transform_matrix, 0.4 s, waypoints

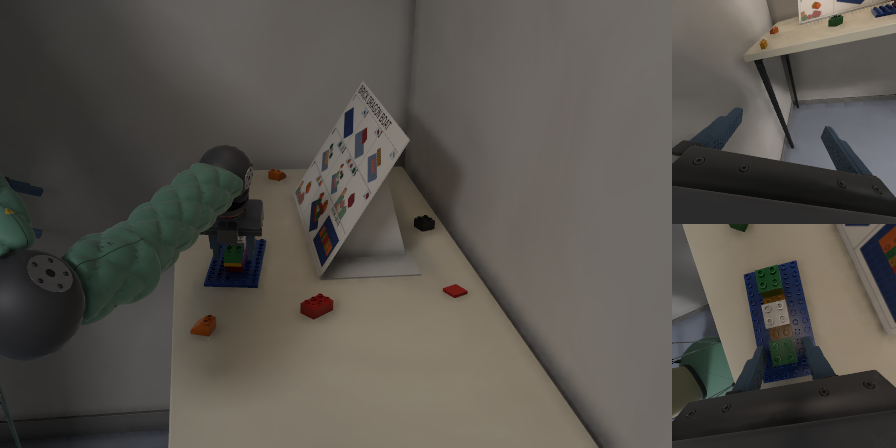R 617 -217 829, 19 41 -89, 90 -43 0, 50. L 328 241 771, 93 0 -37, -17 -88 -44, 110. Base. Camera 189 -1499 1471, 41 82 -40, 90 -43 3
right matrix: 0.385 0.902 0.195 0.617 0.804 -0.431 0.409 -0.217 0.453 -0.001 -0.891 0.829; gripper: 0.050
left matrix: 0.327 -0.175 0.929 0.328 -0.469 -0.883 -0.001 0.241 0.820 -0.436 -0.371 0.771; gripper: 0.110
base: 0.000 0.000 0.000

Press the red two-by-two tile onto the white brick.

right matrix: 0.422 0.882 0.212 0.627 0.786 -0.472 0.400 -0.223 0.453 -0.002 -0.892 0.862
left matrix: 0.326 -0.175 0.929 0.328 -0.469 -0.883 -0.001 0.241 0.821 -0.436 -0.370 0.771
